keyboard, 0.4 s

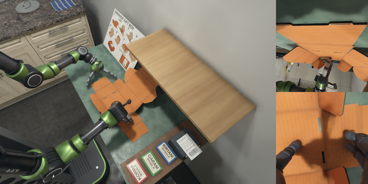R -70 901 395, 27 96 10, 58 -8 -81, 83, tips 0 -50 146, 12 50 147, -12 50 146. L -243 899 639, 27 65 -71, 92 4 38, 126, tips 0 103 128, 12 -101 130, -12 -101 130. Base. Camera 925, 1 85 53, 100 -1 0

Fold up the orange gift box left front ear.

R> z4 L> f10 s1
